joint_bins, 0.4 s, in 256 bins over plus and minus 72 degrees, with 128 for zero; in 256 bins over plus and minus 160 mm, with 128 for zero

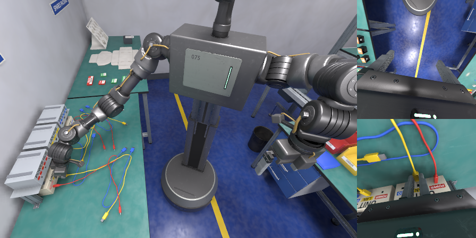R joints 28 30 2 50 -30 -64 72, 565 -594 38, 18 -27 -95, 84 55 0, 14. L joints 133 44 -118 133 -73 24 -157, 402 292 452, 0 0 -100, -48 88 0, 110. Torso joints 928. Camera 735 75 883, -67 -21 -71, -35 93 5

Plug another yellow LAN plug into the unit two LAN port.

130 129 124 124 132 132 126 0 128 128 128 128 128 128 128 255 128
